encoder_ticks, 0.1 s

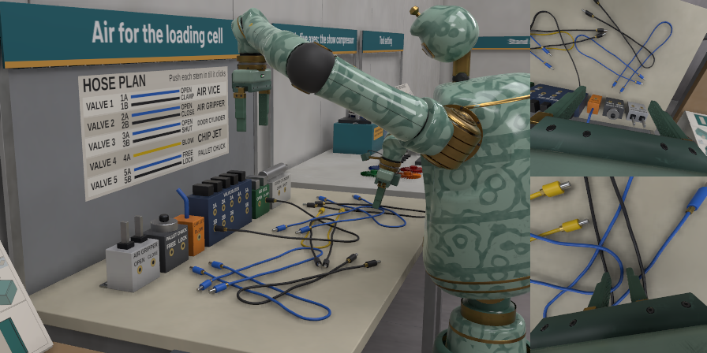R joints 112 97 -125 116 -125 65 2, 389 -473 28, 26 3 -97, 8 -100 -1, 28. L joints 133 37 -100 84 162 -129 94, 517 218 360, 0 0 -100, 0 100 0, 110. Torso joints 274. Base. Camera -88 1547 532, 39 -90 -20, -92 -40 0
3327,3147,623,3371,629,2790,2074,28,3560,2468,916,3005,3886,577,3123,110,274,0,0,2048

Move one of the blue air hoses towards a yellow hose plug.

3327,3147,623,3370,629,2790,2074,28,3560,2468,916,3005,3886,577,3123,110,274,0,0,2048
